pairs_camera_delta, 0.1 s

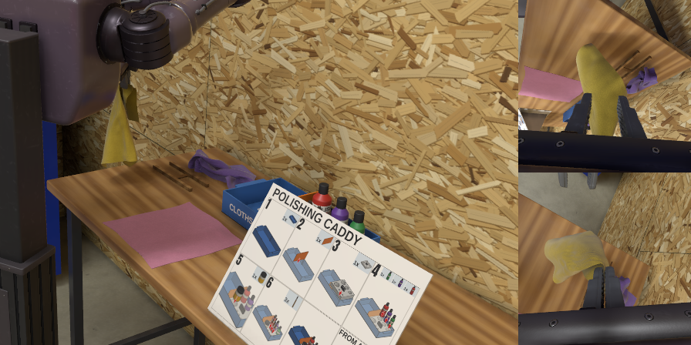R -367 -246 1888, -10 56 82, 35 -75 56, 2. L -502 -219 1958, 57 80 19, 37 -46 80, 32. Base. Camera 846, 8 -92 -39

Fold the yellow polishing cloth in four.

R: position x=-5 y=+11 z=+6 rotation rx=+0.0 ry=-0.2 rz=+0.4 grip=-2 | L: position x=-9 y=+7 z=+3 rotation rx=-0.2 ry=-1.5 rz=+2.1 | base forward=+0 left=+0 turn_left=+0.0
